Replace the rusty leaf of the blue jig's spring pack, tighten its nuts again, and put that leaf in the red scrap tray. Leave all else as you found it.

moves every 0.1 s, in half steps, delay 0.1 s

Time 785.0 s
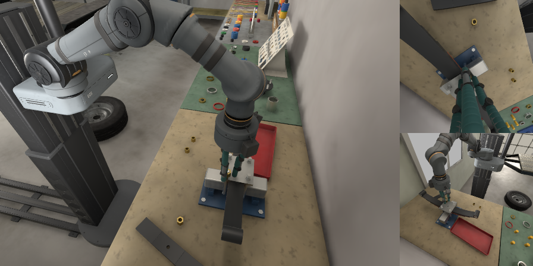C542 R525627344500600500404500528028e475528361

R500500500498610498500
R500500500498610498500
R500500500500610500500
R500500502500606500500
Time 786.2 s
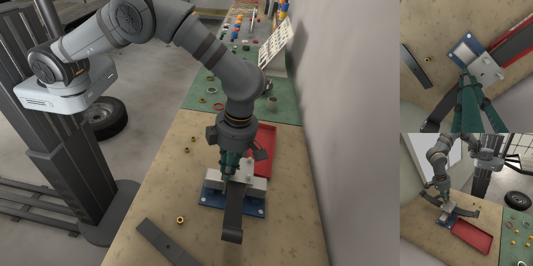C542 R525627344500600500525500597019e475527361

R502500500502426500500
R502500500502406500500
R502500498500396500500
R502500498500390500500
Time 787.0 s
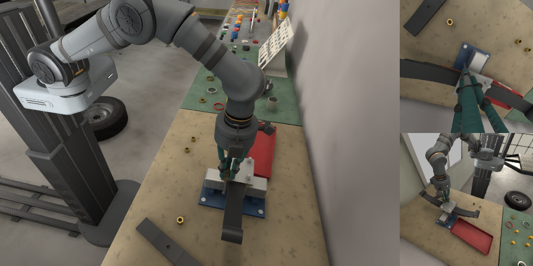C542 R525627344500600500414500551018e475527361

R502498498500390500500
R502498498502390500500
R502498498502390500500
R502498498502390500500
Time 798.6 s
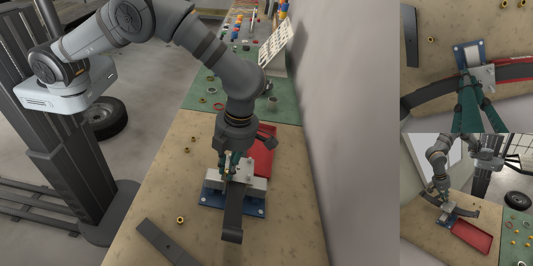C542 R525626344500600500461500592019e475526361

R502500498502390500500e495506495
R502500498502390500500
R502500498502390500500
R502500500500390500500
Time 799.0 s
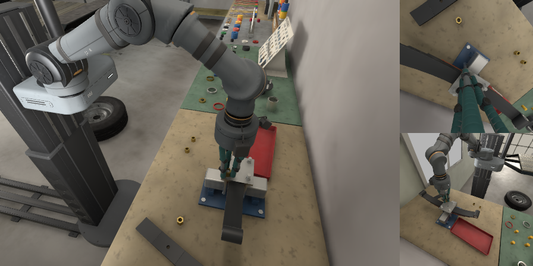C542 R525626344500600500405500532019e475527361

R502500500500390500500
R502500498502390500500
R502500498502388500500
R502500498500390500500e496504499
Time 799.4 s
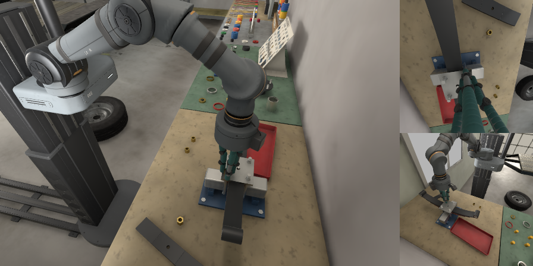C542 R525626344500600500418500442019e475527361

R502500498500390500500
R502500498502390500500
R502500498502390500500
R502500498500390500500
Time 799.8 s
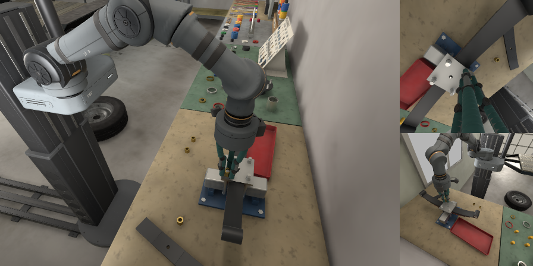C542 R525626344500600500477500403018e474528360

R502500498500390500500
R502500498500390500500
R502500498500390500500e496506499
R502500498500390500500
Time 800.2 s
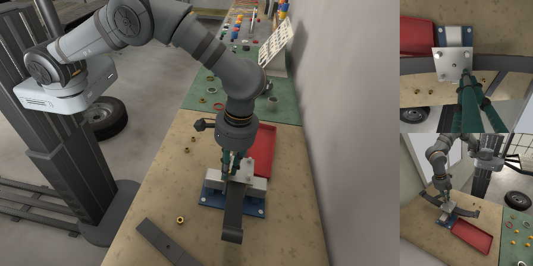C542 R525626344500600500557500418018e474527360

R502500498500390500500
R502500498500392500500
R502500498500400500500
R502500498500416500510
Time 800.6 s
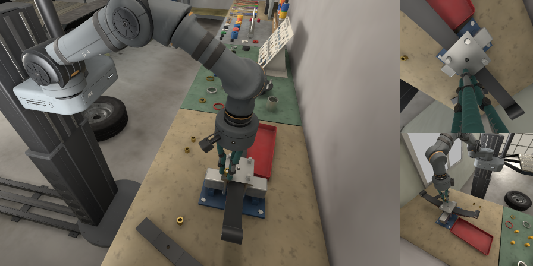C542 R525626344500600500599500487018e474528360

R502500498500454500500
R502500498500496500500
R500500500500536500500
R498500502500564500500
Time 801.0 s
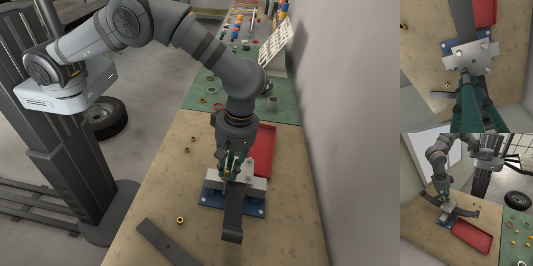C542 R525626344500600500597500523029e474528360

R498500500500588500500e495504497
R500500500500604500500
R500500498500608500500
R500500502498610500500
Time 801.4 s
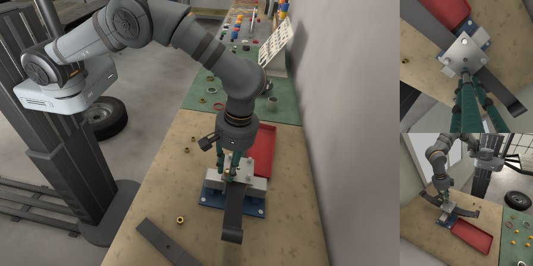C542 R525626344500600500588500452029e474528360

R500500502498610500500
R500500500500610500500
R500500498500610500500
R500500500500610500500
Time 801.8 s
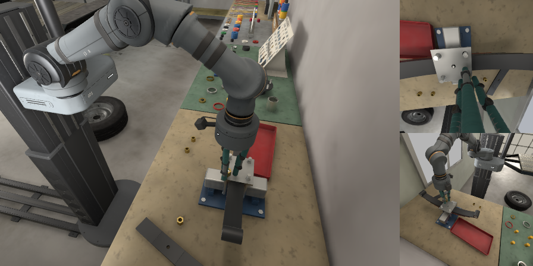C542 R525626344500600500534500406029e474528360

R500500502498610500500e496502501
R500500500498610500500
R500500500500610498500
R500500500500610498500
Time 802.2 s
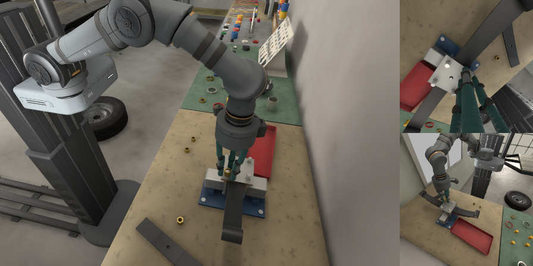C542 R525626344499600500453500412029e474528360

R500500500498610500500
R500500500498610500500
R500500500500608500500
R500500500500610500500
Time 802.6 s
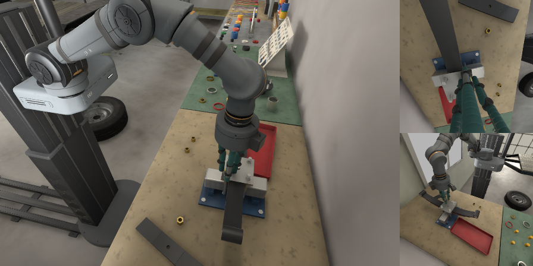C542 R525626344500600500403500476029e475527361

R500500500498610500500e498504500
R500500502498610500500
R500500500498610498500
R500500500498610498500
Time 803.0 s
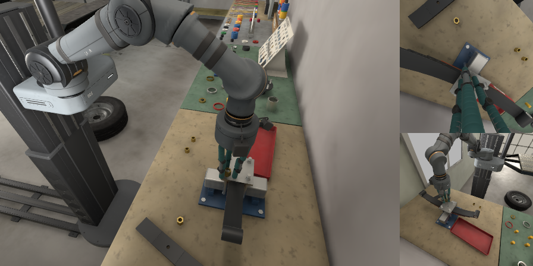C542 R525626344500600500424500564029e475527361

R500500500500610500500
R500500500500608500500
R500500500500594500500
R500500500500576500485
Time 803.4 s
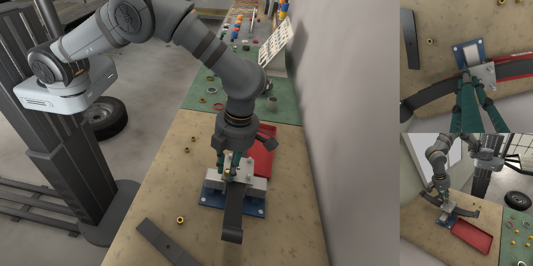C542 R525626344500600500486500599029e475526361

R500500500498548500500
R500500500498522500500
hold
hold
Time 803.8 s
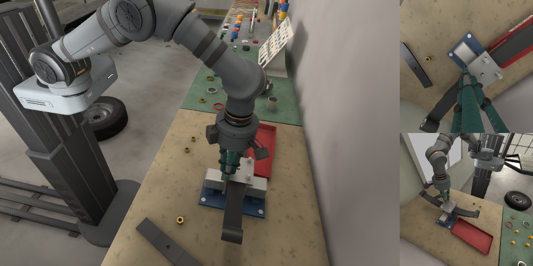C542 R525626344500600500525500597020e475526361

hold
hold
hold
R502500500500472500500
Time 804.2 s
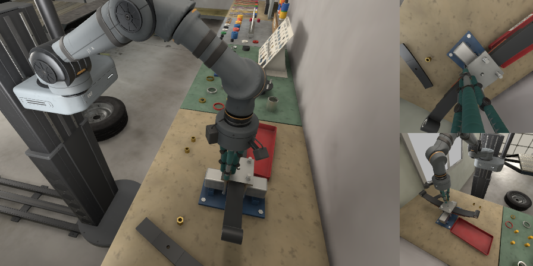C542 R525626344500600500525500597018e475526361

R502498500500442500500
R502498498502416500500e495506495
R502498498502398500500
R502498498500390500500
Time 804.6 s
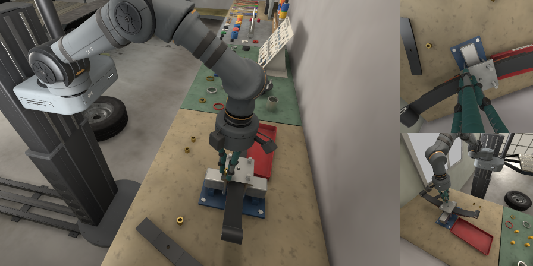C542 R525626344500600500477500597018e475526361

R502498500500390500500
R502498500502390500500
R502498498502388500500
R502498498502388500500
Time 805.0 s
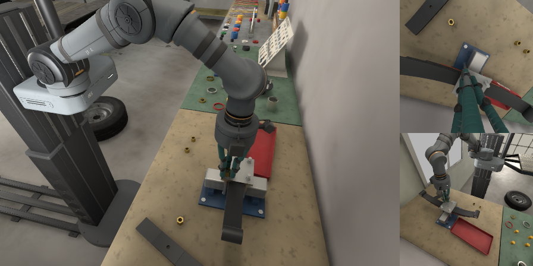C542 R525626344500600500413499549018e475527361

R502498498502388500500e493506495
R502498498502390500500
R500498498502390498500
R502498500500388498500
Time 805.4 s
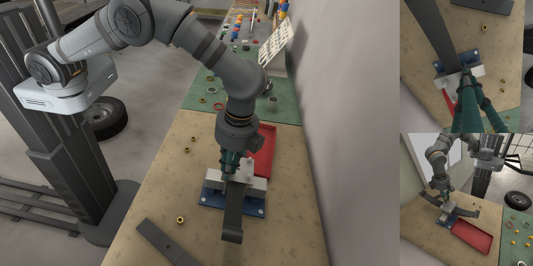C542 R525626344500600500405500468018e475528361

R502498498500388500500
R502498498500390500500
R502498498500388500500
R502498498500388500500
